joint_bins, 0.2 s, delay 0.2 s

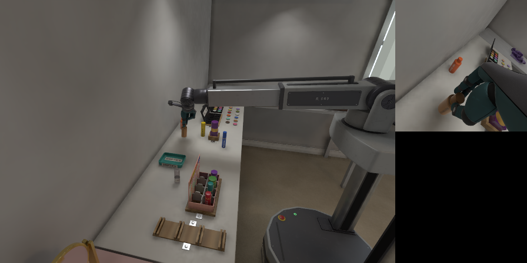R joints 3 84 285 -37 -76 91, 854 -150 892, 11 1 -99, 8 -100 0, 17, tips 15 31 122, 24 63 123, 7 64 123, -8 30 74, -17 32 66. Torso joints 671. Base. Camera 602 887 1391, 15 -88 -46, -98 -18 2

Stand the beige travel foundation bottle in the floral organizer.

117 129 108 127 120 139 6 128 128 128 128 128 128 128 128 128 128 128 128 128 128 128 128 128 128 128
